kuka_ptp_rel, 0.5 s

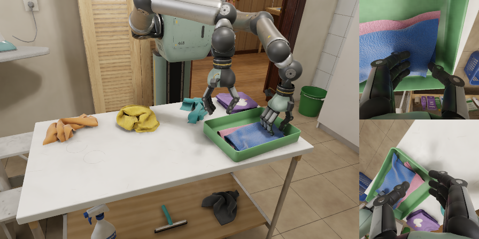R joints 119 15 -119 72 -74 26 -81, 662 -134 948, 13 0 -99, -69 -72 -9, 41, tips 0 -30 145, 23 28 147, 0 28 147, -23 28 147. L joints 103 -4 -131 36 -72 41 35, 709 101 843, 2 -1 -100, 12 99 -1, 37, tips 0 28 145, 23 -27 146, 0 -27 146, -23 -27 146. Torso joints 605. Base. Camera 1327 -592 1374, -78 36 -51, 40 92 3

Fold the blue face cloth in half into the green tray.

R: GRIP(40.2)
L: PTP_REL {A1 -0.10, A2 -0.33, A3 -0.07, A4 -0.25, A5 0.01, A6 0.11, A7 0.14}
L: GRIP(14.8)
L: SET_thumb({thumb_x 0.0, thumb_y -14.6, thumb_z -3.3})
L: SET_index({index_x 0.0, index_y 6.6, index_z -1.3})
L: SET_middle({middle_x 0.0, middle_y 6.6, middle_z -1.3})
L: SET_ring({ring_x 0.0, ring_y 6.4, ring_z -1.3})
